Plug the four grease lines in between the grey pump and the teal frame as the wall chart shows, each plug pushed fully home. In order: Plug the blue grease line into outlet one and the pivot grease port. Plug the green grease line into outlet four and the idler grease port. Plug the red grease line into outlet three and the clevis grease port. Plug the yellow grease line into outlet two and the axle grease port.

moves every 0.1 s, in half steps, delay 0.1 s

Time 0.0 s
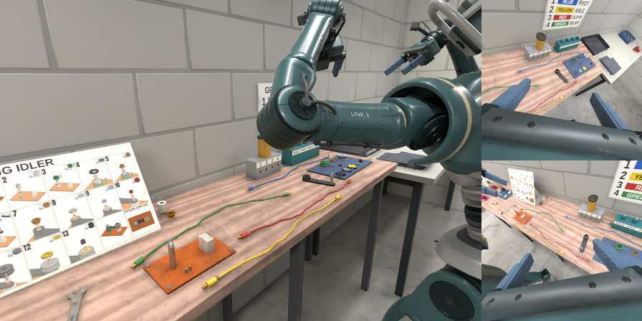C517 R637497498422563503504501600110e725522506 L554502451513562577598481499110e520516358

hold
B503500505
B512498518
B524497535
B535497550
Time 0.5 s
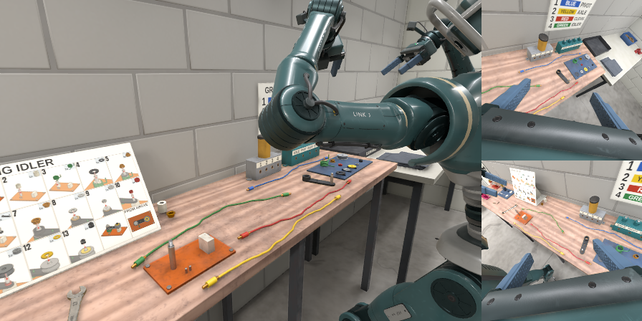C517 R633497500422562501501500600110e722522510 L552501450510562578598481502110e521516357

B542497560
B545496565
B546496567
B542496562
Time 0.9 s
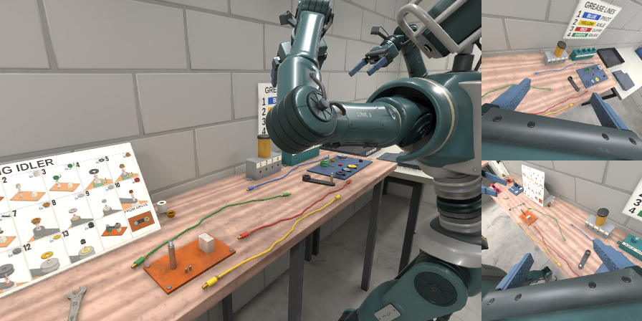C517 R608497513423563486483501598110e696522537 L538502450496562578596481520110e524516352

B536497553
B526498539
B515499522
hold
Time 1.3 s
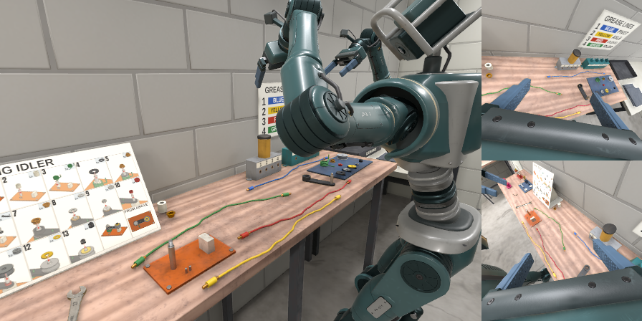C517 R587498519426563475468501595110e668522557 L526502447485562577592481533110e528516347

hold
hold
hold
hold
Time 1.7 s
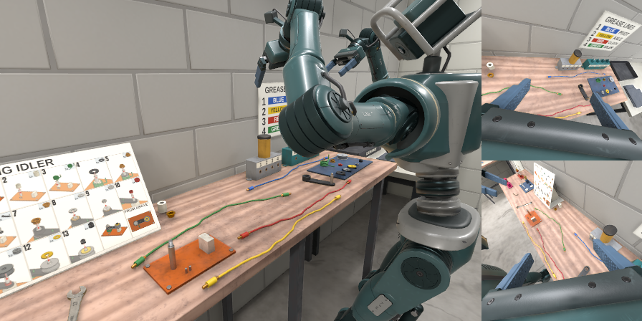C517 R587497519426562475468500595110e666522559 L527502446485562577592481534110e528516347

hold
hold
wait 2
Le504496495
hold
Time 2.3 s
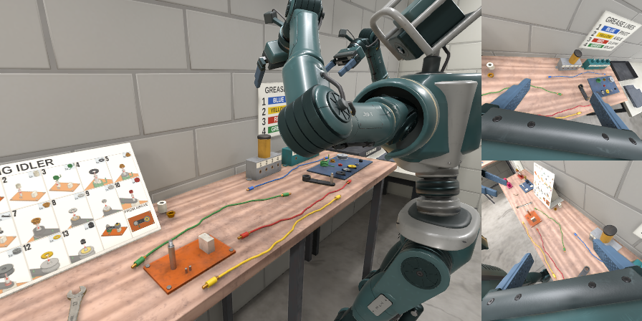C517 R587497519426563475468501595110e666522559 L526502446485562577592481534110e528516347

Le511490490
Le515486487
Le521482483
Le524478482
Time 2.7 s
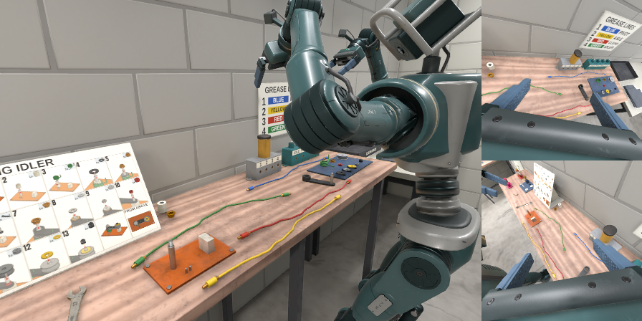C517 R587497519426563475468501595110e666522559 L526502446485562577592481534110e530514345

Le532472479
R501502503500502500460 L496500500501498498460e528476482
R501506507498506499460 L487502499503496493460e511494494
R500510515498514499460 L476504500505492485460e496512500
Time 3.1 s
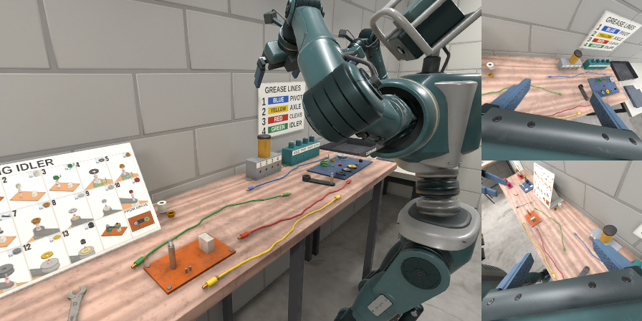C517 R587497519426563475469501595105e666522559 L526502446485562577592480534108e536509341

R500518524498522499460 L464508501507488477460e482524509
R503522532496526498460 L454512503507486470460e481530507
R505526537494528499460 L454518505508486468460e491518505
R506528540494530499460 L455522508506486468460e497506501
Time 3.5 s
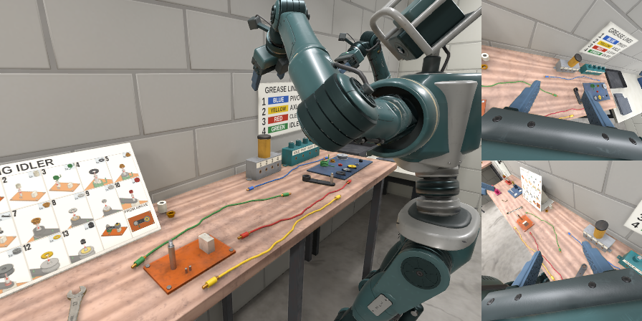C517 R587501524424563485483503598069e671523558 L519503447489560579584464540072e533513342

R507530541496530498461 L454524509505486465500
R507530543496530498500 L457530513503486464500
R505532542496530498500 L457536515503486466500
R507532543496528498500 L460538519503486466500
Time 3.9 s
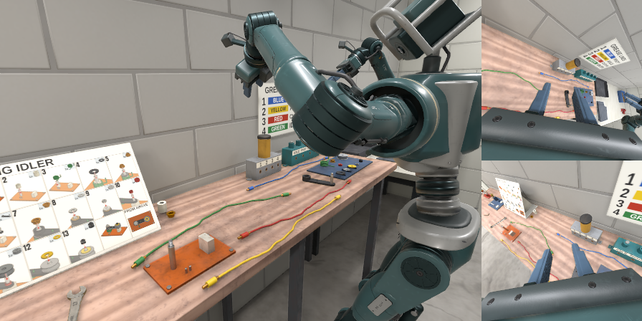C517 R588507533422563500505507600033e678526557 L509509449496559580568442546036e532515343

R507530543496528498500 L463540522501488465500
R507530543495530497500 L467544529497490463500
R507532543495530497500 L470550532495490464500
R507532543496530498500 L474554537495490464500
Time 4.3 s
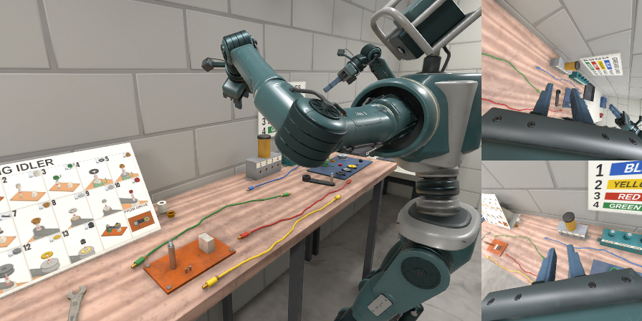C517 R590514542425564514527510596021e684527556 L501517454505559581546427551032e525522350

R509530542496530498500 L481556540492490465500
R509530542496528500500 L486558544489492466500
R507532541496528500500 L490560550489494466500
R509532542496530498500 L497562554487494467500
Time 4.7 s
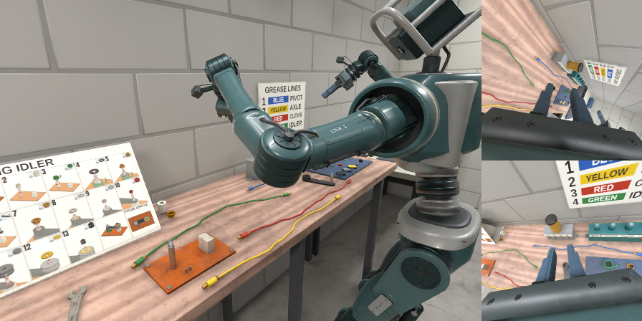C517 R591521552430565528547513587021e688529555 L497530462516561578522421558032e517534362

R509532542495530497500 L503564559482494467500
R509532542495530497500 L509566561481494469500
R510532540496528498500 L517568563479496470500
R511532538496528498500 L523568564475496473500
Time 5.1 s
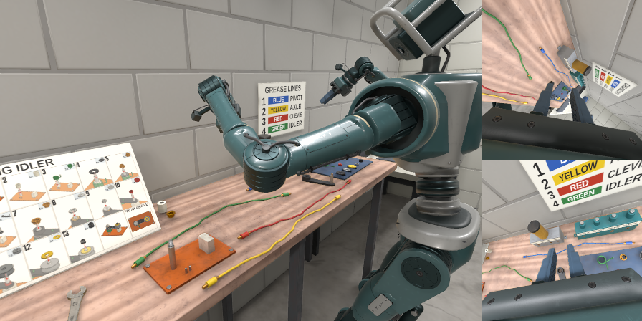C517 R593528561438568540565515574021e689530555 L497543475528565571500426568032e512542376

R510532540496530498500 L530566565473496477500
R510534540496530498500 L536568565470498479500
R508534539495530497500 L540568565469498481500
R511532538496528500500 L544564562467498485500
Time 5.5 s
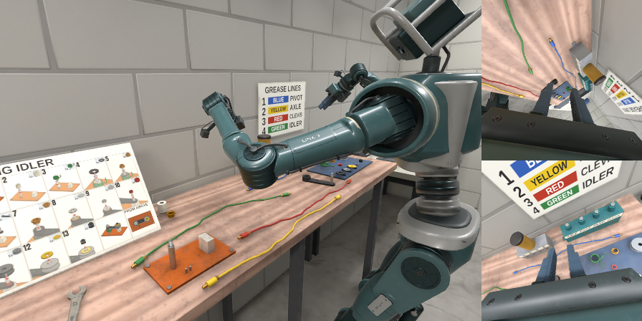C517 R595535569449570551580516558021e688532555 L504558489540572557486443581032e509547393

R511534538496530500500 L547562560466496488500
R511534538496530498500 L550560554463496494500
R511534538496528498500 L550558550463496498500
R512534536496528498500 L548554544463496503500
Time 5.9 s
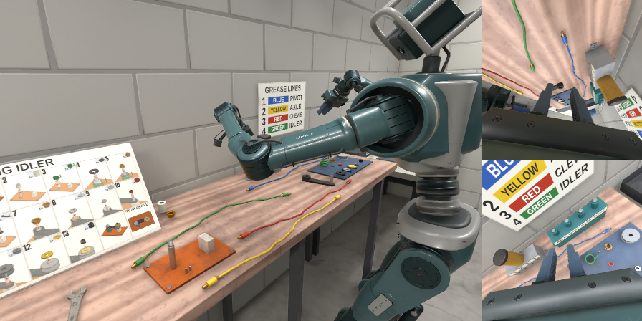C517 R598542578462572558591518538021e686535555 L514572502545580539480467592032e510548411

R512534536495530497500 L544548538464496505500
R510534536495530497500 L539544534464496510500
R510536536496530498500 L535540529466494515500
R513536535496530498500 L528536524469494519500
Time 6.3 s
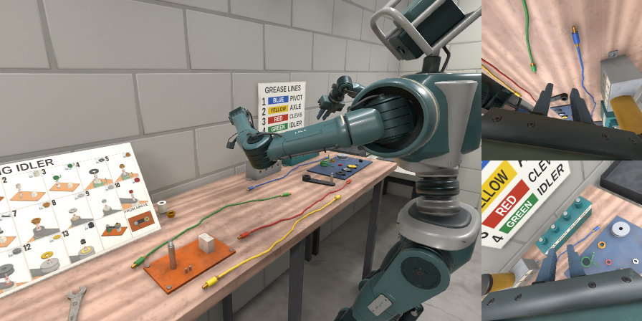C517 R600550586476575562597517516021e682537556 L523583510541590517478492597032e515547429

R512534532496528498500 L522530519471494520500
R512536532496528500500 L518524519472492522500
R512538532496530500500 L512520517475490526500
R512536532496530498500 L507514514476490528500
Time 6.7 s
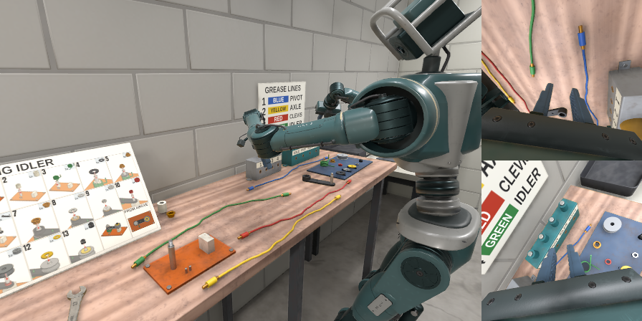C517 R602558593491577563598517494021e679540556 L528590515527596497472511595032e521544442

R511536529496528498500 L501508512478492529500
R511538529496528498500e481502502 L497502512481492531500
R511540527495528497500e480494504 L495498511485490533500
R511538527495530497500e480490504 L490492511487488533500
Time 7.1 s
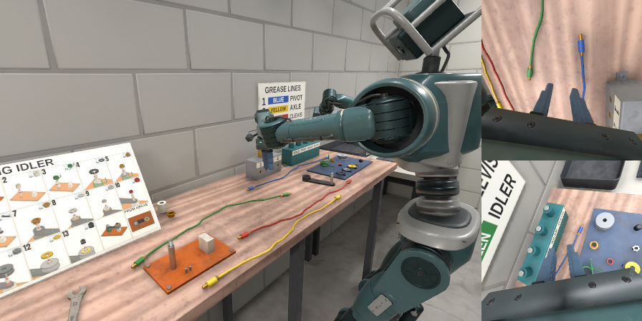C517 R605566600505579561595515472021e674542556 L529592518506598482462519591032e528540453

R511538525496530500500e479492503 L488488512489488533500
R511538525496528500500e477496502 L486482511491490533500
R511542523496528498500e473504501 L484478510492490536500
R510542520496530498500e470510499 L483474512492490536500
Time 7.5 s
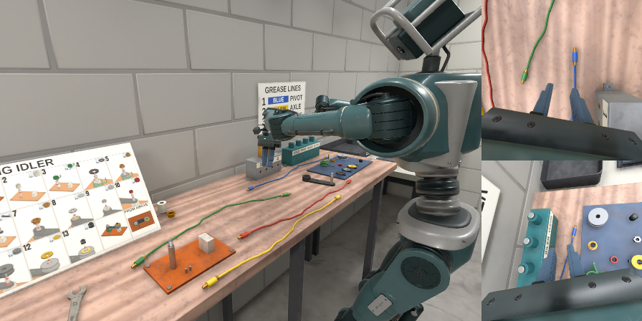C517 R607574606519581555587513452021e669541557 L526589520484595473451515586032e534535460

R511542518496530498500e471502500 L483470512496490533500
R511544518496528498500e471500500 L482474509498490532500
R510542516496528498500 L479494501499492526500
R510542511496526500500 L479520497499496517500
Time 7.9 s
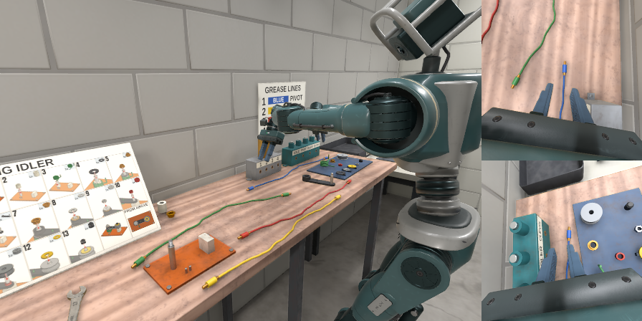C517 R610584610531583547574510433021e663542557 L523583523462587468441504581032e541532465

R507538508496522500500 L478544490499498506500
R506530507498516499500 L484550488
R503520504498508499500 L487542490
R502512501500504500500 L493526492
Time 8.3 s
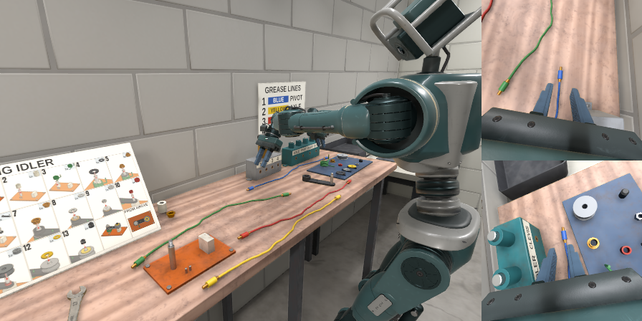C517 R612592612539584538562507422021e657544556 L518590521457584467439500579032e541535465

L497512496
hold
hold
hold
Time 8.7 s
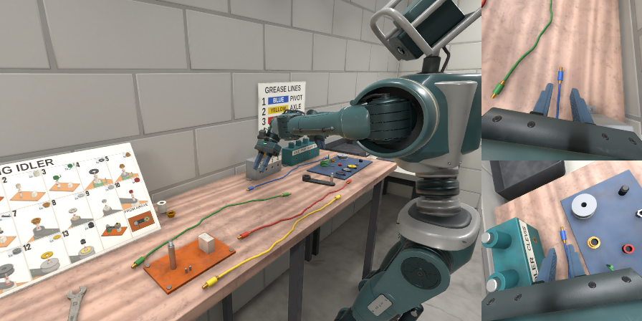C517 R612594612540584538560507421021e656545555 L517594520457584467439500579032e541537464

R505508504 L497506496
R510518507 L493516492
R516532512500502500500 L486532487
R523542517500504500500 L480544482
R526550519 L477550478
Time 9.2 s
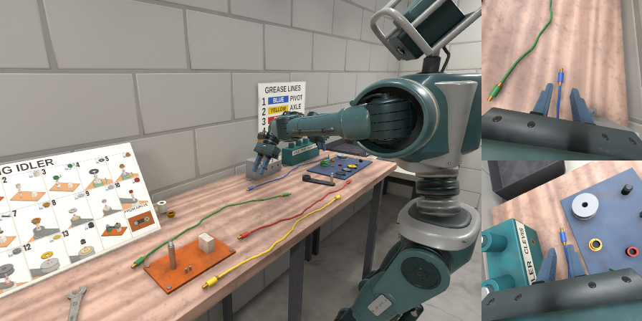C517 R614597614540584538560507420021e657546555 L516597519457584467439500580032e539539463

R526550521500502500500 L477550478
R522546519500502500500 L480546482
R516538514 L484538488
R510528507 L489528490
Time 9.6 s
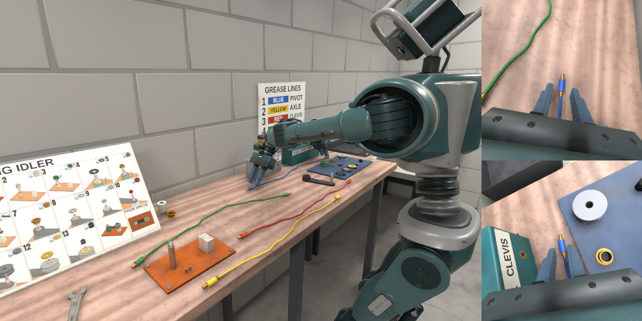C517 R619608618541584537558507419021e657549554 L511608514457584467439500580032e537544460

R506516505 L494516495
R503506504
L500502500
hold
